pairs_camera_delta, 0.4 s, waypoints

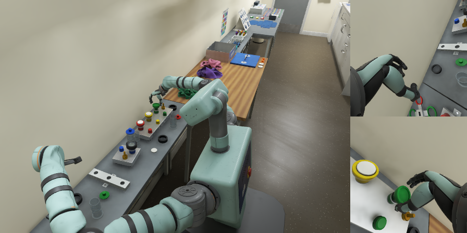R -128 -89 1650, -1 83 55, -88 -27 39, 60, tips 13 3 104, 18 76 105, 4 76 106. L -426 224 888, -2 83 55, 64 43 -63, 29, tips 13 -11 91, 13 -68 92, 5 -36 62. Base. Camera 1764, 2 -83 -56

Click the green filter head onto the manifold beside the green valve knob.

R: position x=+0 y=-7 z=-2 rotation rx=+0.0 ry=+0.1 rz=-0.1 grip=-4 thumb thumb_x=+0 thumb_y=+3 thumb_z=+0 index index_x=+0 index_y=-2 index_z=+0 middle middle_x=+0 middle_y=-3 middle_z=+0 | L: position x=+0 y=+0 z=+0 grip=-1 thumb thumb_x=+0 thumb_y=+0 thumb_z=+0 index index_x=+0 index_y=-1 index_z=+0 middle middle_x=+0 middle_y=+0 middle_z=+0 | base forward=+0 left=+0 turn_left=+0.0
